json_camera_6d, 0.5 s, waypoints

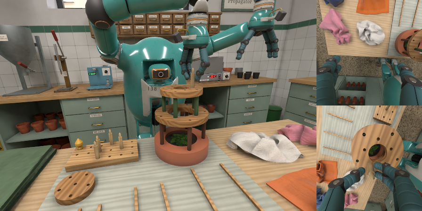R 119 -101 504, 2 93 36, -51 -30 80, 19, tips 0 -18 146, 12 18 147, -12 18 147. L 380 -196 579, 5 95 30, -98 10 -16, 126, tips 0 75 145, 12 -74 147, -12 -74 147. Base. Camera 1160, -4 -95 -30
{"right": {"position": [0.119, -0.101, 0.504], "rotation": [-0.857, 0.202, -0.474, -0.515, -0.295, 0.805], "gripper": 0.019, "thumb": [0.000, -0.018, 0.146], "index": [0.012, 0.018, 0.147], "middle": [-0.012, 0.018, 0.147]}, "left": {"position": [0.380, -0.196, 0.579], "rotation": [0.186, 0.285, -0.940, -0.981, 0.098, -0.165], "gripper": 0.126, "thumb": [0.000, 0.075, 0.145], "index": [0.012, -0.074, 0.147], "middle": [-0.012, -0.074, 0.147]}, "base": [0.000, 0.000, 0.000]}

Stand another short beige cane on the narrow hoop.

{"right": {"position": [0.103, -0.125, 0.496], "rotation": [-0.857, 0.202, -0.474, -0.515, -0.295, 0.805], "gripper": 0.019, "thumb": [0.000, -0.019, 0.146], "index": [0.012, 0.018, 0.147], "middle": [-0.012, 0.017, 0.147]}, "left": {"position": [0.380, -0.196, 0.579], "rotation": [0.186, 0.285, -0.940, -0.981, 0.098, -0.165], "gripper": 0.126, "thumb": [0.000, 0.075, 0.145], "index": [0.012, -0.074, 0.147], "middle": [-0.012, -0.074, 0.147]}, "base": [0.000, 0.000, 0.000]}
